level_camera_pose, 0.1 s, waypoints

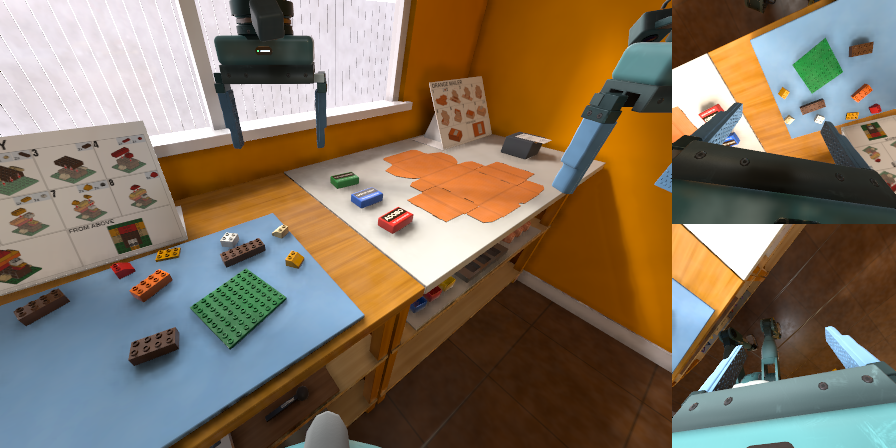R 310 124 251, 0 100 0, 100 0 3, 110. L -83 118 374, 0 100 0, -100 0 -3, 110. Base. Head -2 36. Camera 424, 0 59 81, 100 0 0
R577531313500600500600500503110 L479530344500600500400500497110 B500500500 E500500

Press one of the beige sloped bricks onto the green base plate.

L479529343500600500400500497110 B522479492
